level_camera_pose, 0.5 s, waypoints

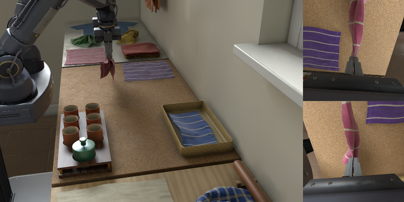R -190 498 1420, 0 100 0, 98 0 18, 2. L -223 496 1596, 0 100 -1, -98 0 -19, 2. Base. Camera 676, -1 45 89, 100 1 0
R452624605500600500598500518002 L444624649500600499402500481002 B500500500

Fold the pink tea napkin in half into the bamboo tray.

R456624600501600500598499518005 L448624644501600499402500481004
